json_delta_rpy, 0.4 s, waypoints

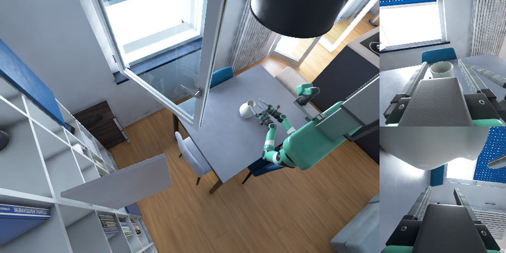R 506 -214 867, 98 19 -6, 6 1 100, 59. L 479 -99 955, 99 -15 -4, -15 -99 -2, 80. Base. Camera 50 914 2310, 36 -28 -89, -55 -84 4

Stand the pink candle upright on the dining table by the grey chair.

{"right": {"position": {"x": 0.0, "y": -0.1, "z": 102.3}}, "left": {"position": {"x": -0.1, "y": -0.2, "z": 101.7}}}
